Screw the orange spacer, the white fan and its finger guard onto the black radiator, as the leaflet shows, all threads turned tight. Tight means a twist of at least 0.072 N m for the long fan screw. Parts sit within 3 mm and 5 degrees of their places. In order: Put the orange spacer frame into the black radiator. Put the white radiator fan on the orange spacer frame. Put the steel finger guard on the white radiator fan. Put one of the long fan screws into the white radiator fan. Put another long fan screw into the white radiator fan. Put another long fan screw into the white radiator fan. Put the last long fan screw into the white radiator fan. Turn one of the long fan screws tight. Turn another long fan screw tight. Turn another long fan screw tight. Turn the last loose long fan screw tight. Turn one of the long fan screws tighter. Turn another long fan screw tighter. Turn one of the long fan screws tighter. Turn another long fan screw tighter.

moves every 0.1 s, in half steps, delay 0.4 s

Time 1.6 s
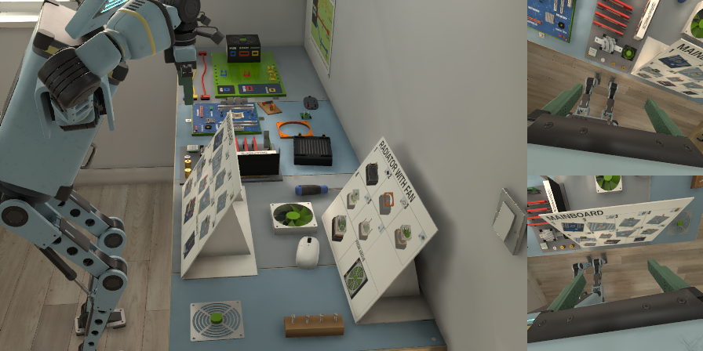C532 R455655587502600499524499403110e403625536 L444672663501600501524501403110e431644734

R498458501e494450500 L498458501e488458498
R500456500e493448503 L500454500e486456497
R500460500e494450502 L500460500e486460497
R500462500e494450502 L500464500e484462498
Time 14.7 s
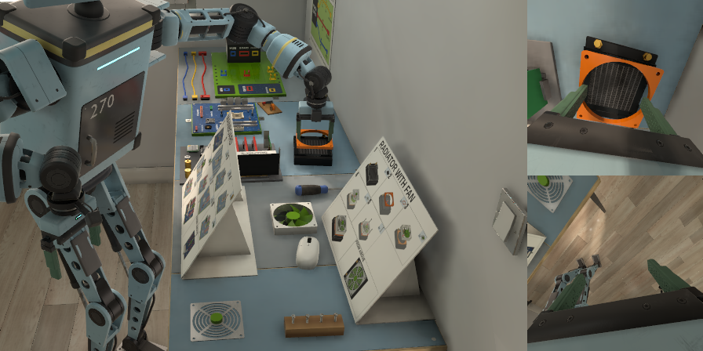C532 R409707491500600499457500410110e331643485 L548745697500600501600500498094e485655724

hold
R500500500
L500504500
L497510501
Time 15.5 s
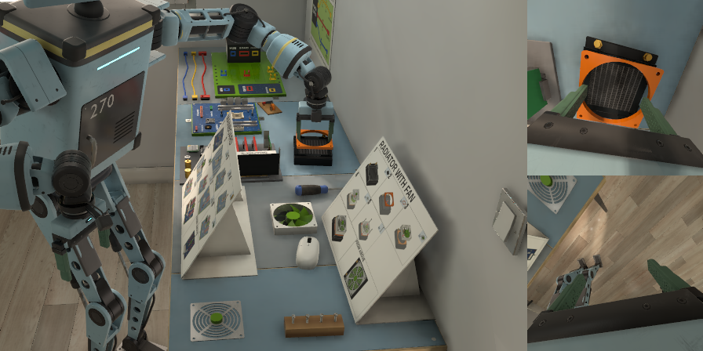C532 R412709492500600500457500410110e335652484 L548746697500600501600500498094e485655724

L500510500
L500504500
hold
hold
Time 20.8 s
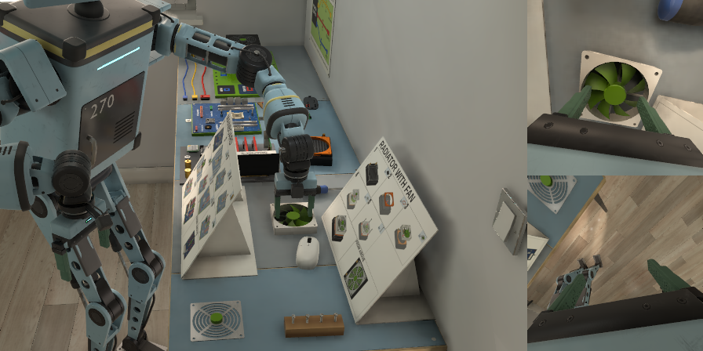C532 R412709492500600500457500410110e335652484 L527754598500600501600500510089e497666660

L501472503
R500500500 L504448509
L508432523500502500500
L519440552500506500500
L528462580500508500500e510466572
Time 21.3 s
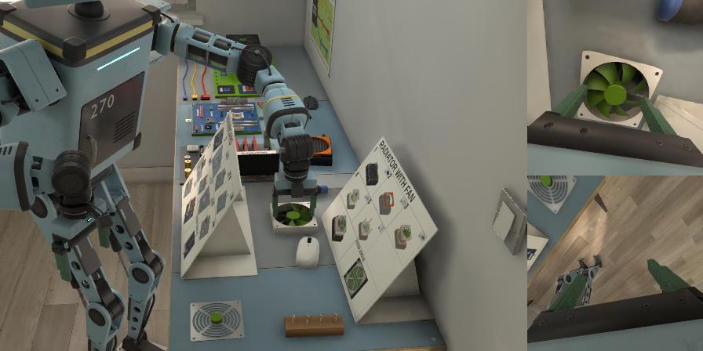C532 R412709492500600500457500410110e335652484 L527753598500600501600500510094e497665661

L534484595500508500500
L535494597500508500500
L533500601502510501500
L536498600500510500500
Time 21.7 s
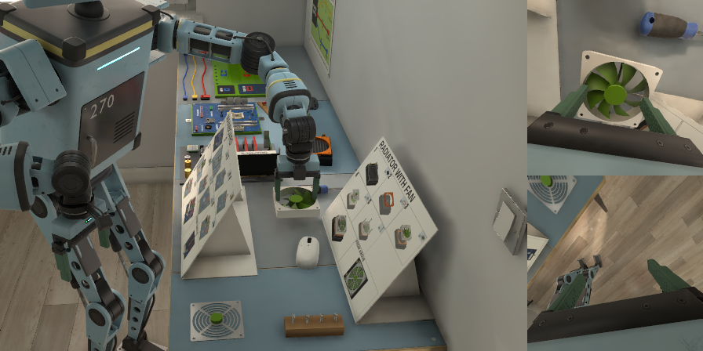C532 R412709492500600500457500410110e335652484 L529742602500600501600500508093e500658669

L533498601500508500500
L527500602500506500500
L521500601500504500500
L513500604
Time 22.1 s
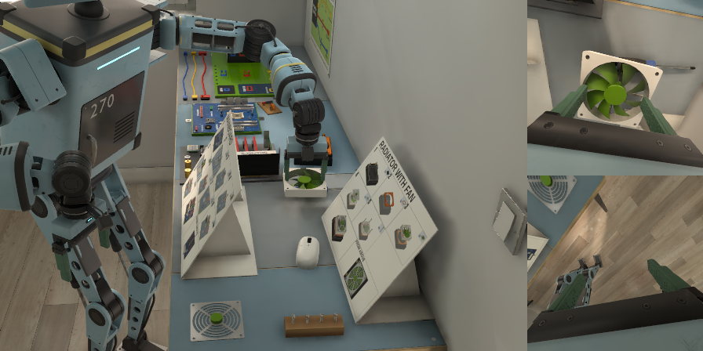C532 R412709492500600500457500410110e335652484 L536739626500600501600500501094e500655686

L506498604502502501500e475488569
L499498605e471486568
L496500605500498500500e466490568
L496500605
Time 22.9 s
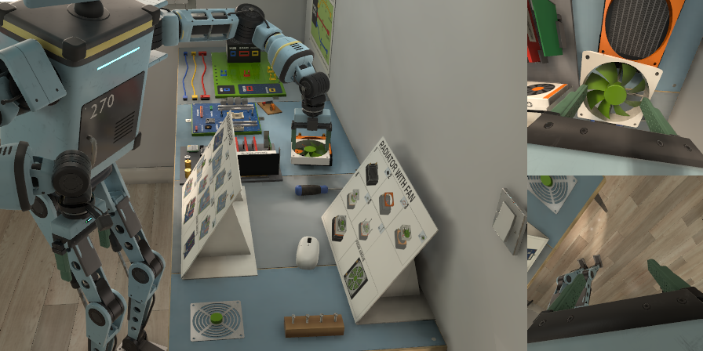C532 R412709492500600500457500410110e335652484 L542738671500600501600500495094e490652717

L497510554
L501512523
L502510505
L500508500
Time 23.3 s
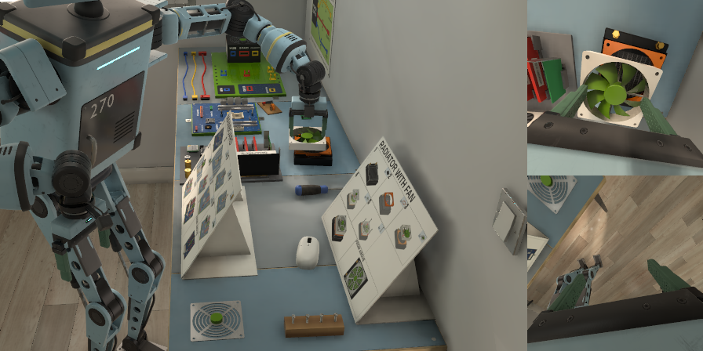C532 R412709492500600500457500410110e335652484 L541738693500600501600500496094e481651730

hold
hold
hold
hold
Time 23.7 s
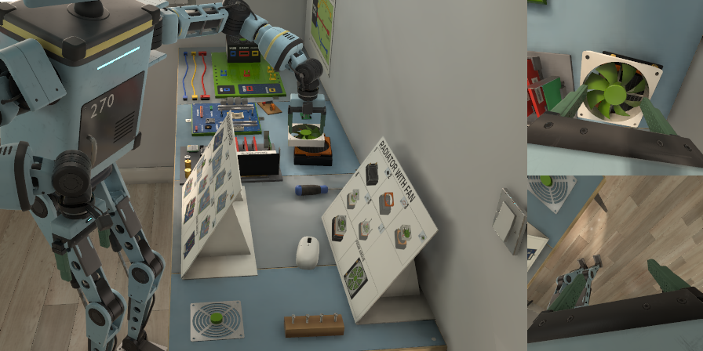C532 R412709492500600500457500410110e335652484 L541741701500600501600500497094e479652732

hold
L507500495
L515502490
L523506483501500503500
L528510479
L523512483500500500500
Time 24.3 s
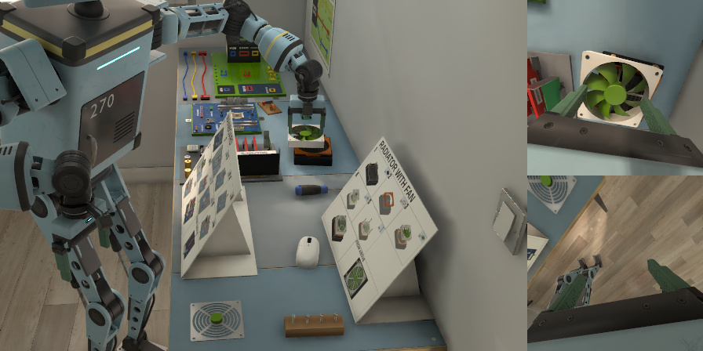C532 R412709492500600500457500410110e335652484 L541741701500600501600500497094e479652732

L511512492
L503508499
hold
hold
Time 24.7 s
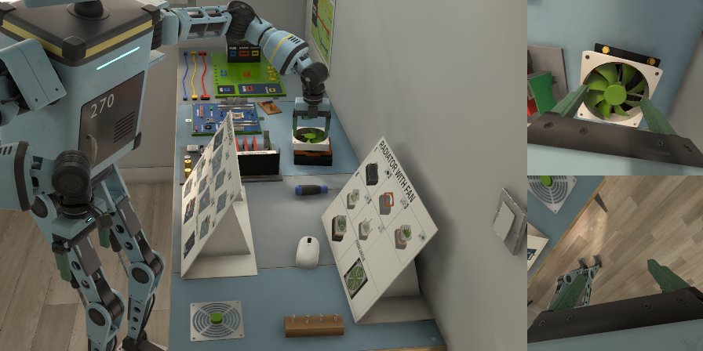C532 R412709492500600500457500410110e335652484 L545743698499600501600501497094e484654727

hold
R500500500500500500460 L500502500500500500490
R500500500500500500460
R500500500500500500460 L499502502501500498497
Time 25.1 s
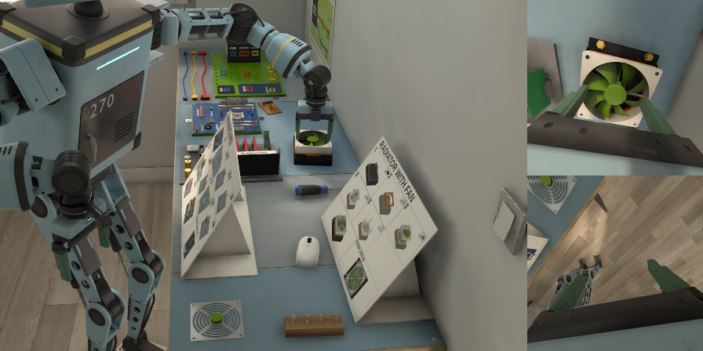C532 R412709492500600500457500410110e335652484 L547744697499600501600501497093e485655725

hold
L499502502500500500500
hold
R506502501500504500500 L500496500
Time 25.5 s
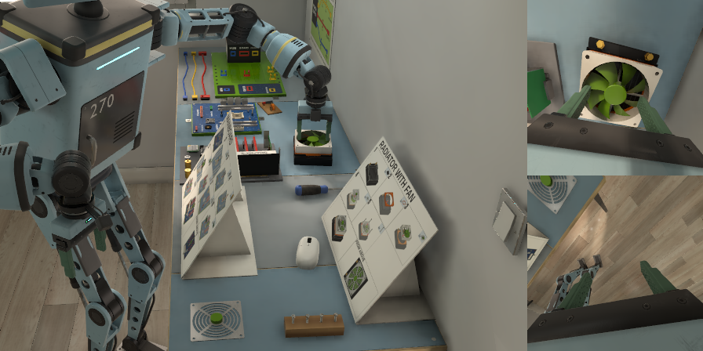C532 R412709492500600500457500410079e335652484 L547744697499600501600501497082e485655725

R515508502500508500500 L499484502
R533518502500514500500 L488466500
R554530503500524500500 L467448498
R570540505500532500500 L446440495
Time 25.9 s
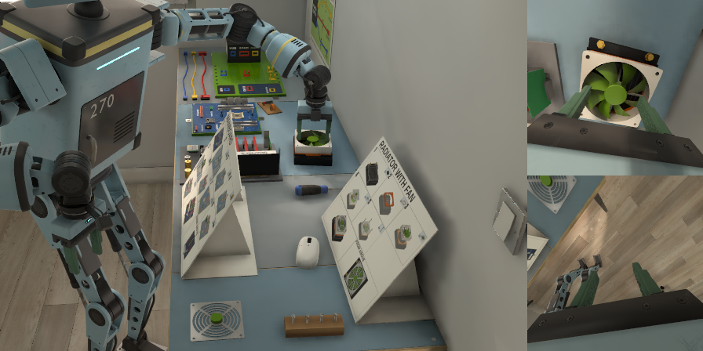C532 R412709492500600500457500410061e335652484 L547744697499600501600501497082e485655725

R581544507500536500500 L428440494
R585546508500538500500 L416442494
R586546507498540499500 L413442495
R586548507498538499500 L412442494
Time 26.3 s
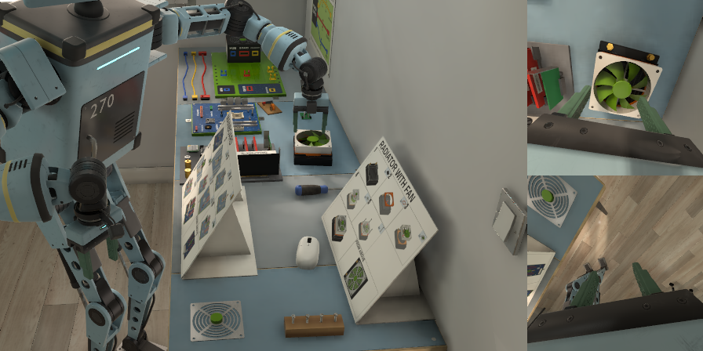C532 R422714493500600500444500417061e343663484 L542736696500600501600500497082e482652729

R586548507497538501500 L412444494
R586548507498538499500 L412444494
R585546504498538499500 L412444494
R585546504500540500500 L412442494
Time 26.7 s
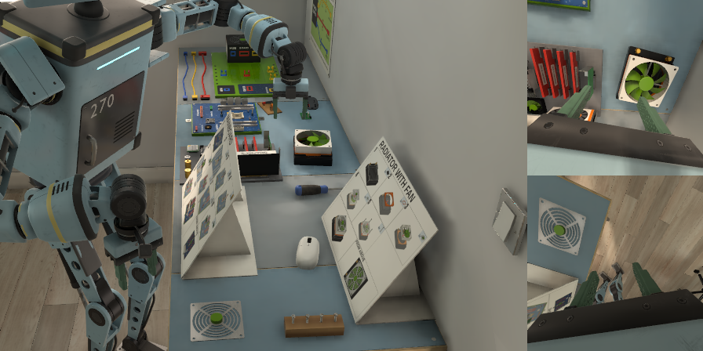C532 R440724495500600501423500436061e361680487 L524723695500600501600500497082e470648742

R586548507500540500500 L412444494502500501500e450510524
R581548507498536499500e578516541 L418446495e454514520
R573550504498534499500 L422452495
R559538501497526496500 L441458495
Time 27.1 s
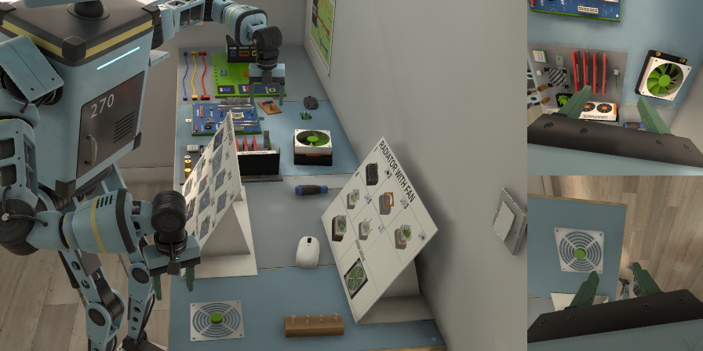C532 R459734496500600500408500461061e380689493 L504710693500600501600500497082e457647750

R524548502 L458478497
R508526498498504499500 L479486497
R501510498 L491494500
hold
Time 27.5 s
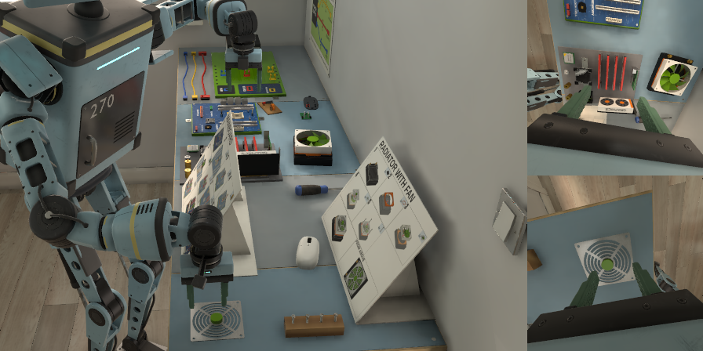C532 R477743498500600500401500487061e397692502 L487699692501600502600499497082e446649755

hold
hold
hold
R503504504499498497481
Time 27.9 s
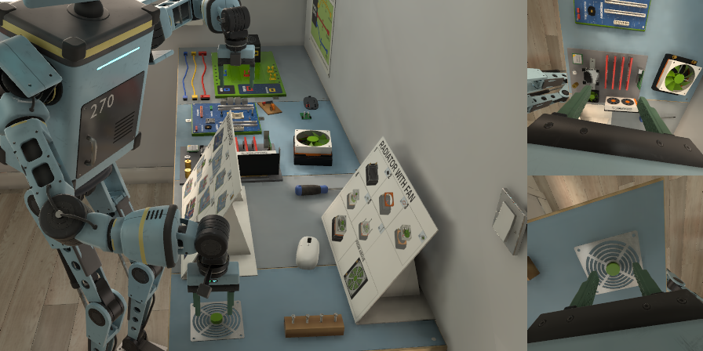C532 R479748498500600500400500491061e401693506 L483696691500600502600500497082e443649756

R505512507
R505522507498496499500
R505530507
R503526504
R501518503
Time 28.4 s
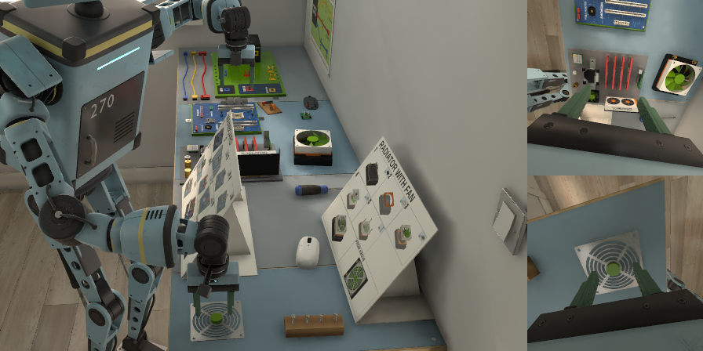C532 R479749498501600500401501490060e401693505 L483696691500600502600500497082e443649756

R502508501
R500504500
hold
hold
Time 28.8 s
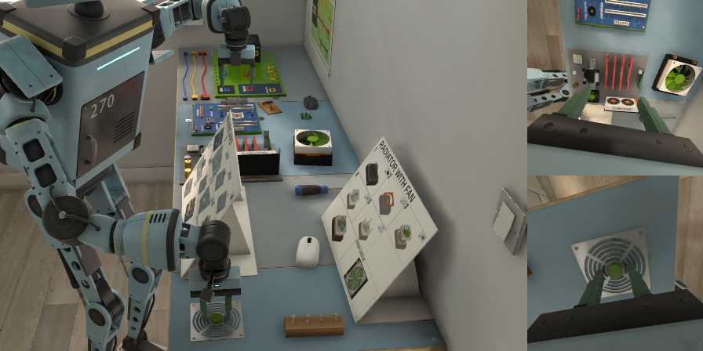C532 R480754499501600499401501488042e402695507 L483696691500600502600500497082e443649756

hold
R500500500500500500468
hold
hold
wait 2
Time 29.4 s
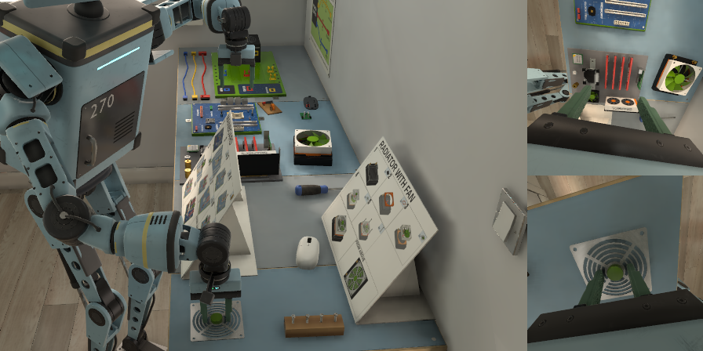C532 R480755500501600499401501488042e402695508 L483696691500600502600500497082e443649756

hold
R500492500
R500480500
R500456500
R502430501
R503408499e503478483
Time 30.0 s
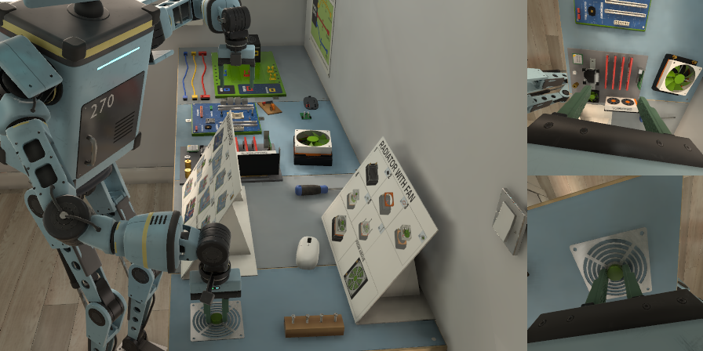C532 R480755500501600499401501488027e402695508 L483696691500600502600500497082e443649756

R503396499e507472483
R500392500e510466483
R503388499e511452476
R503390499e511434467
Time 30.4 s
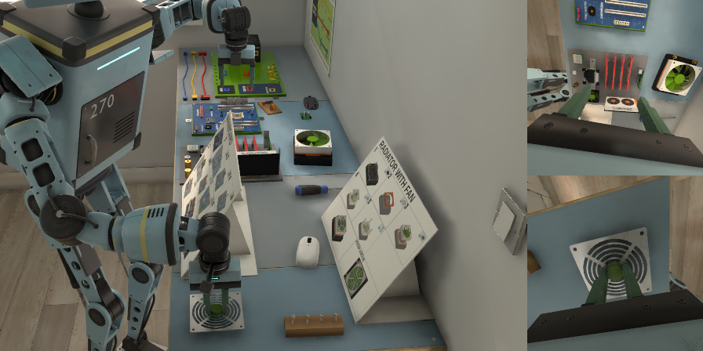C532 R480746500502600499401501488027e401692505 L483696691500600502600500497082e443649756

R503390499e511420465
R503388499e509412468
R502388501e508410473
R502390501503500499500e507408479
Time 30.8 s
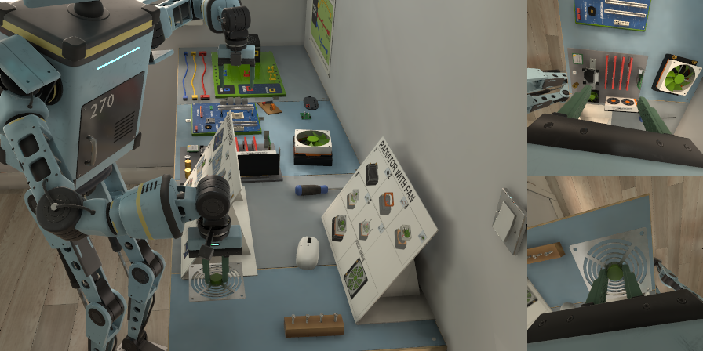C532 R480722500502600498401501488027e403685501 L483696691500600502600500497082e443649756

R503390499e506406485
R503392499e505406491
R500404500e504410497
R500420500e502424501
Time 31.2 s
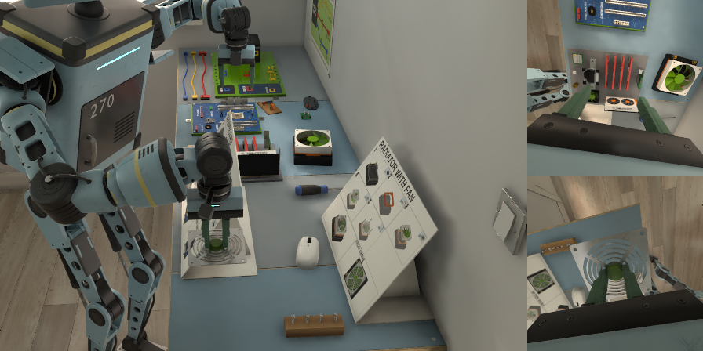C532 R480698500501600498401501488027e405666494 L483696691500600502600500497082e443649756

R501444498e499444502
R503474499e499470502
R502488501
hold
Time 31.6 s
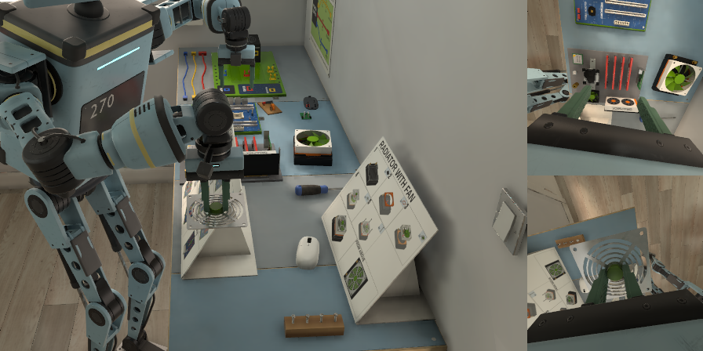C532 R480675500501600499401501488027e406646492 L483696691500600502600500497082e443649756

R500500500
hold
B500500502
B500501507
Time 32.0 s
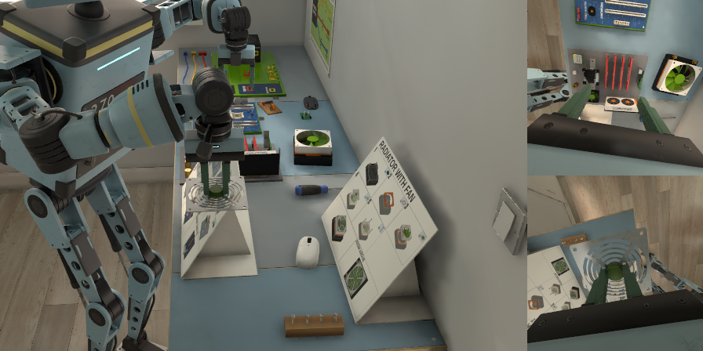C532 R480667499501600499401501489027e406638492 L483696691500600502600500497082e443650756

B501501515
B502502524
B503502532
B504503539
B504503546
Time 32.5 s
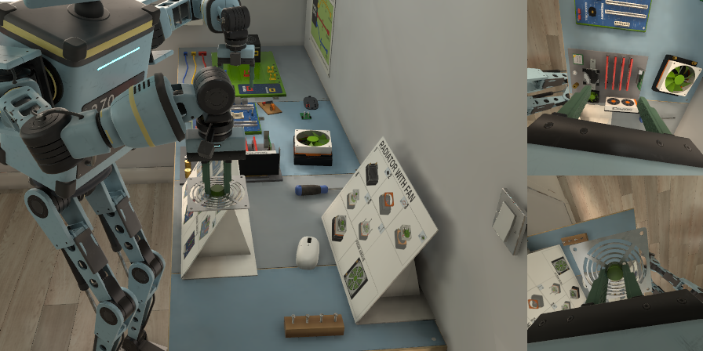C532 R481667500501600499401501488027e407638492 L483696692500600502600500498082e442649756

B505504552
B505505558
B505505564
L500502500 B506505569
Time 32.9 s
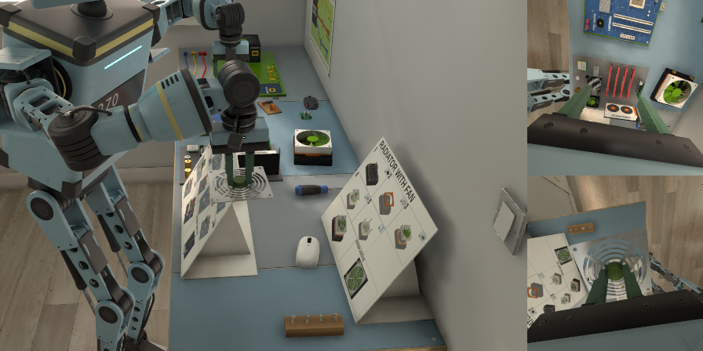C532 R493667510501600499402501478027e421638495 L477696701500600502600500507082e431650761

B507506573
B507506576
B506506579
B506506581
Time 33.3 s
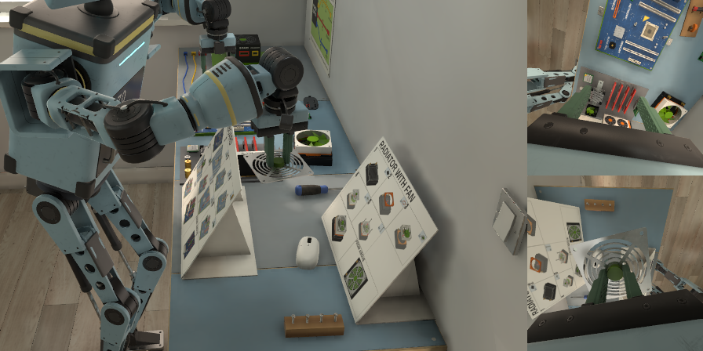C532 R514667532501600499408501462027e445638505 L465696718499600501597500524082e409650768

B507506581
B507507582
B507507581
B507506580
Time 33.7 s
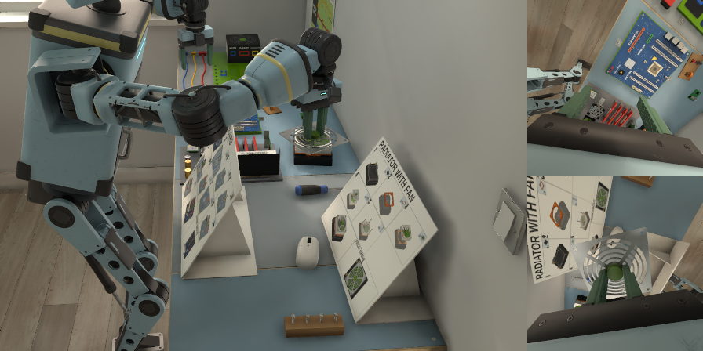C532 R536667566501600499419501441027e475638523 L445696735499600501589500546082e378650772

B507506578
B506506575
B506505571
B506505567
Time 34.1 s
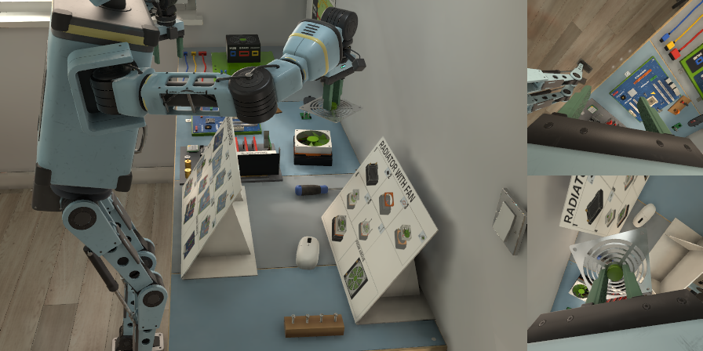C532 R547667602501600500434501425027e500638551 L422696746499600501577500564082e345650767

B505505562
B505504556
B504504549
B504503542
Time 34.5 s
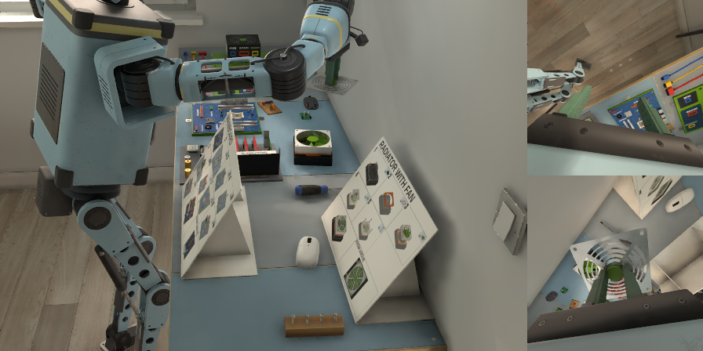C532 R551667646502600500455501411027e517638580 L392696754499600501557500582082e317650755

B503503536
B503502528
B502501520
B501501512
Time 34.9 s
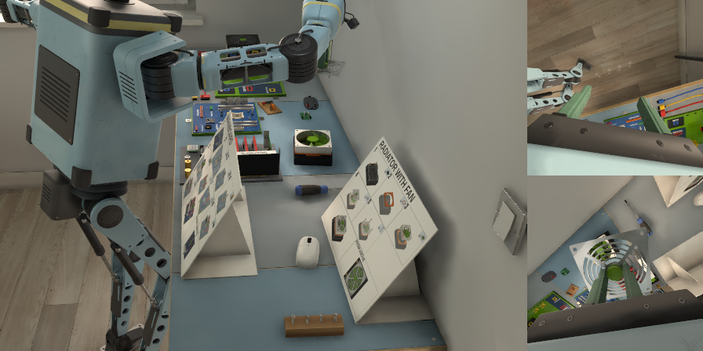C532 R548667673502600500470501405027e525638605 L374696754499600501544500590082e297650743

hold
hold
hold
hold
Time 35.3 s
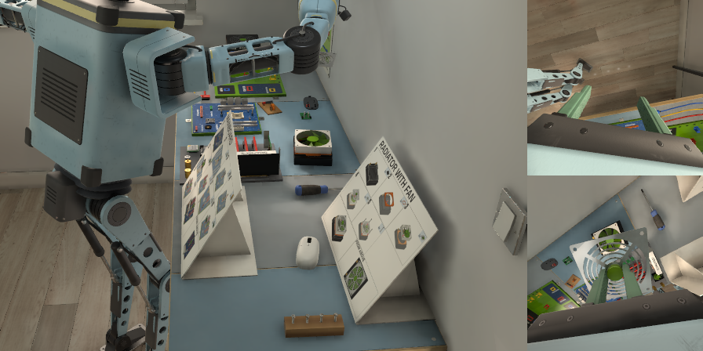C532 R544667690502600500480501402027e528638618 L363696753499600500534500594082e289649735

R500502500
R502510500
R502524498500498500500e502502492
R507550497500496500500e503506486
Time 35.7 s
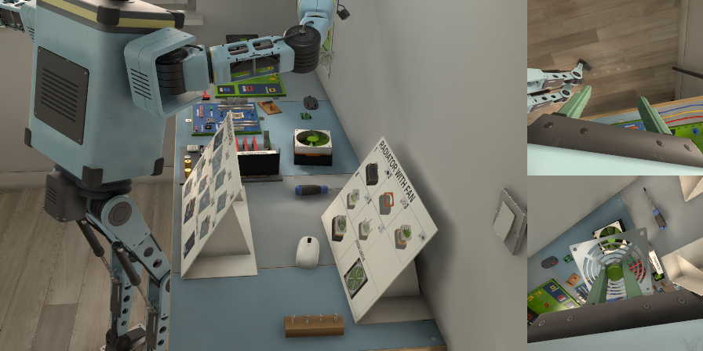C532 R543667692502600501481501402027e528638619 L361696753498600500533500594082e288649734

R509570496500496500500e505520487
R513590497500496500500
R513598497500494500500
R513600495500492500500
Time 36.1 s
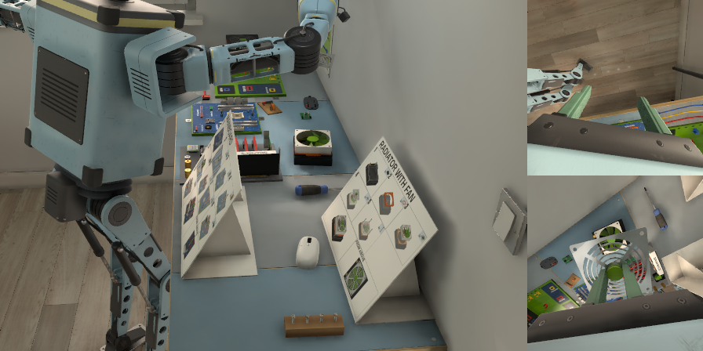C532 R543669692502600501481501402027e528638619 L361696753498600500533500594082e288649734

R513600495500494500500
R513600495498494500500
R513600495498494500500
R513600495500494500500
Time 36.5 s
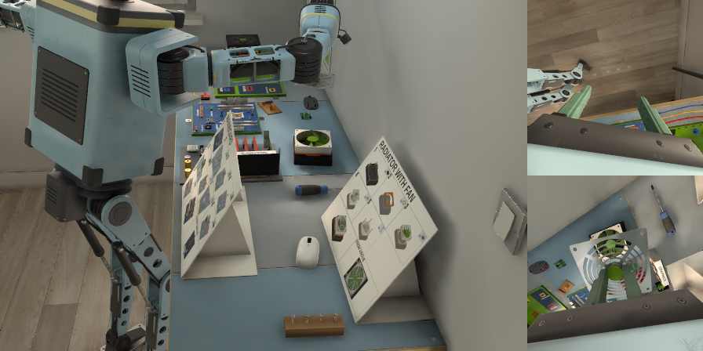C532 R546686692501600500485501401027e529645616 L361696753498600500533500594082e288649734

R513600495500494500500
R511592496500494500500
R509578498500494500500
R507552497
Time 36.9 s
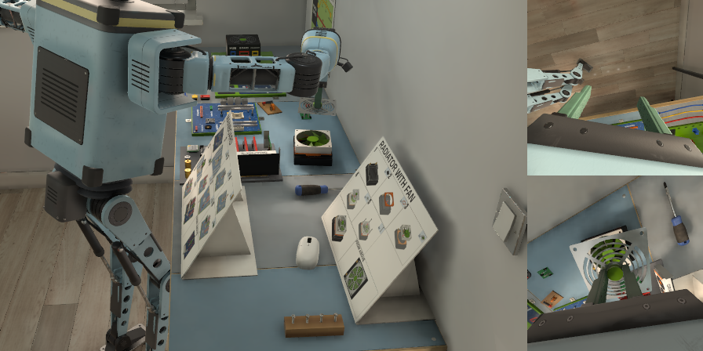C532 R549708691501600499490499400027e528655616 L361696753498600500533500594082e288649734

R502530498
R500514500500500498500
R500508500
R500504500
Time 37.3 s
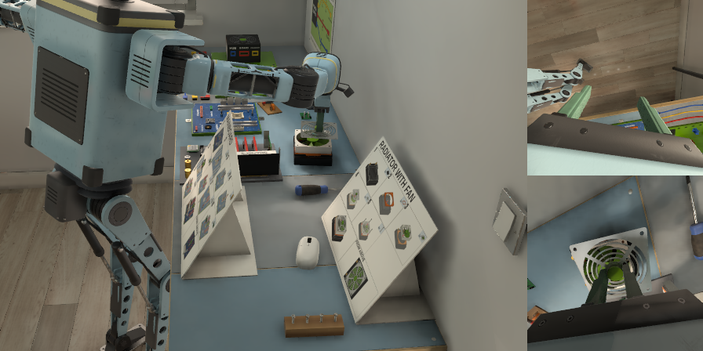C532 R552731690500600499495499400027e527664618 L361696753498600500533500594082e288649734

hold
hold
hold
hold
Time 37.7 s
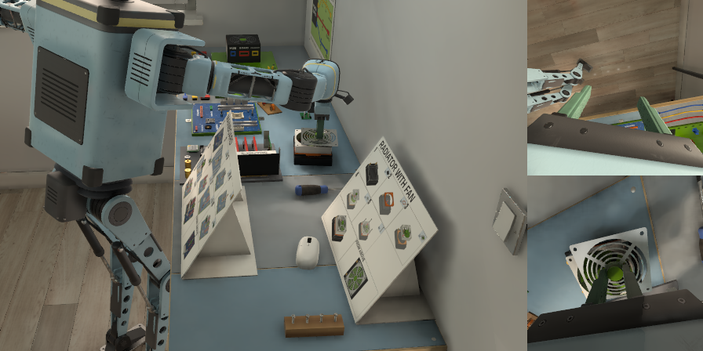C532 R552735690501600499496499400027e526666619 L361696753498600500533500594082e288649734

R496502507
R491504514
R481510525502498498500
R477516532504496499500
R483518525
R494516511
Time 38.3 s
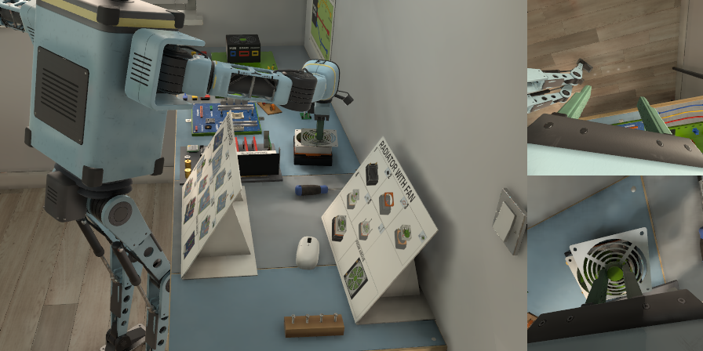C532 R552736691501600499496499400027e526666619 L361696753498600500533500594082e288649734

R498510502
R500504500
hold
hold
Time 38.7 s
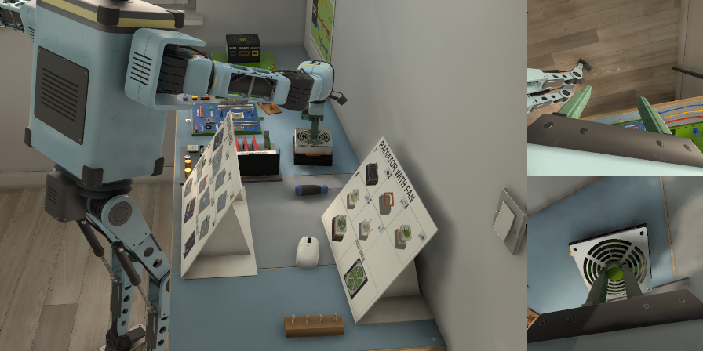C532 R548739696501600501498501400027e524668623 L361696753498600500533500594082e288649734

R500500500500498498500
R498500502
hold
R500502500
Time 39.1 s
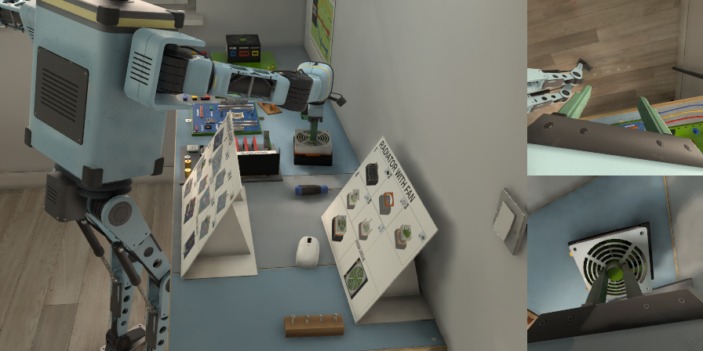C532 R548740697501600501498501400027e524669624 L361696753498600500533500594082e288649734

hold
R500502500
hold
hold
R500502500500500500517
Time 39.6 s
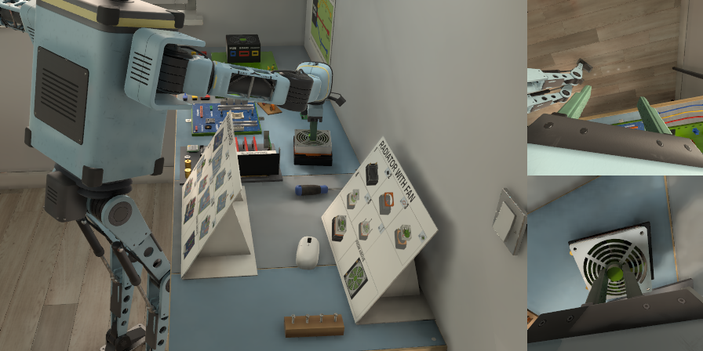C532 R547740697502600501499501400027e524669624 L361696753498600500533500594082e288649734

hold
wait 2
R500494500
R500484500
R502466502
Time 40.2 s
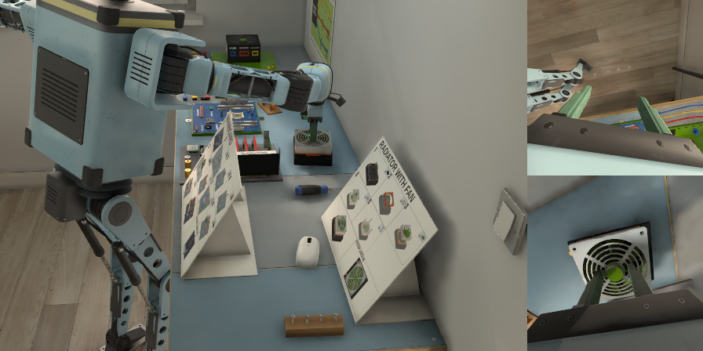C532 R547740697502600501499501400044e524669624 L361696753498600500533500594082e288649734

R502446502
R500428500
R500414500500500502500
R502412502
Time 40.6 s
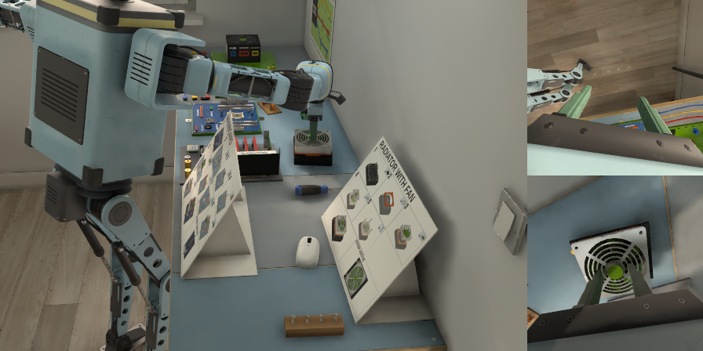C532 R547738697502600501499501400044e524668623 L361696753498600500533500594082e288649734

R500420502
R500440502
R500460500
R500478500
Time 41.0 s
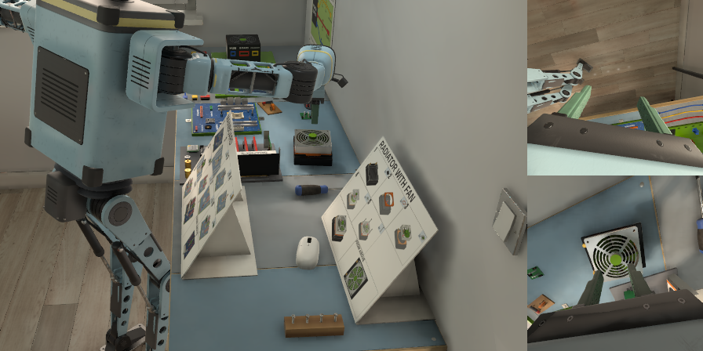C532 R547721697502600501498501400044e526661621 L361696753498600500533500594082e288649734

hold
hold
hold
B500499497
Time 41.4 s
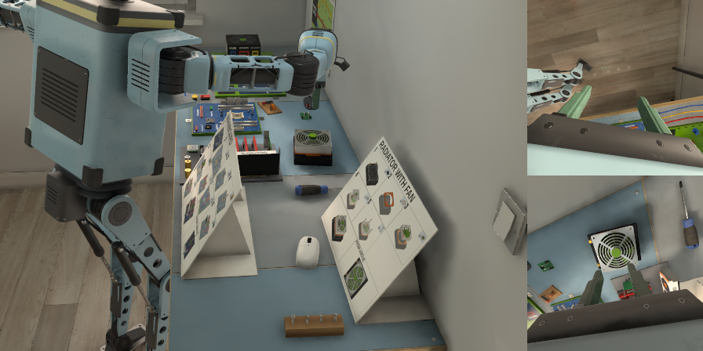C532 R547709697502600501498501400044e527655621 L361696753498600500533500594082e288649734

B499497489
B497494477
B496490464
B494487453
B493485444
